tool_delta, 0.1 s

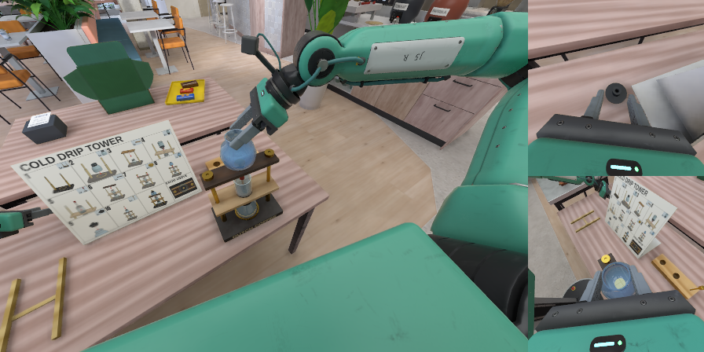R -62 244 324, -72 69 -7, -11 -1 99, 50. L -740 529 291, -3 69 72, 100 0 4, 44. Base. Camera 1361, 0 77 64, 100 0 0

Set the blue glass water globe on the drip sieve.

R490500509500500500490 L500500500 B500500500
